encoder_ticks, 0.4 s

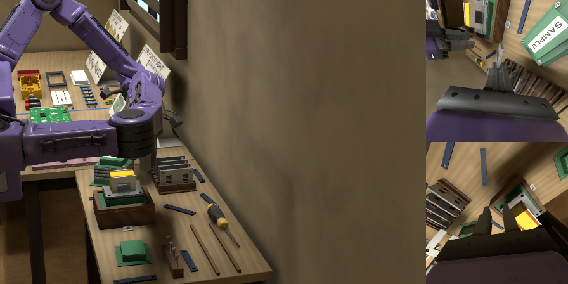R joints 93 13 90 91 -51 -111 -31, 456 36 905, -1 -1 -100, -57 -82 1, 27. L joints 148 26 -5 106 51 -68 -21, 472 217 926, -1 -75 -67, 1 67 -75, 5. Torso joints 679. Base. Camera 120 -1618 1591, 28 90 -35, 96 -29 2
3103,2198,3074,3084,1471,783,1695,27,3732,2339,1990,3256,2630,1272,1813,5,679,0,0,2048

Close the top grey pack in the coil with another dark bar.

3018,2141,3041,2939,1349,869,1711,27,3665,2611,2019,3364,2727,1156,1675,0,677,0,0,2048
